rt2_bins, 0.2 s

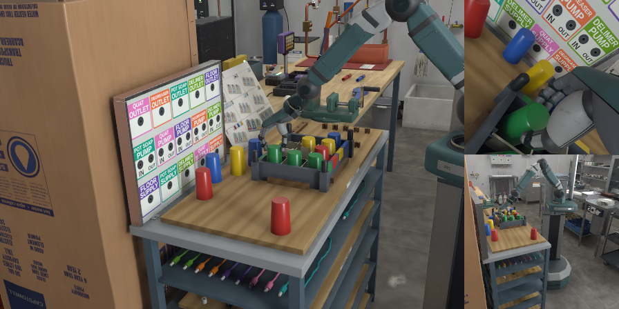R 260 -550 122, 0 0 -100, 32 -95 0, 39, tips 15 19 124, 23 73 125, 6 73 125. Base. Camera 1341 450 689, -62 -69 -37, -73 68 -5

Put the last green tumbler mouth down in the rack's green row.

0 128 128 122 128 128 128 190 128 128 128 128 128 128 128 128 128 128 128 128
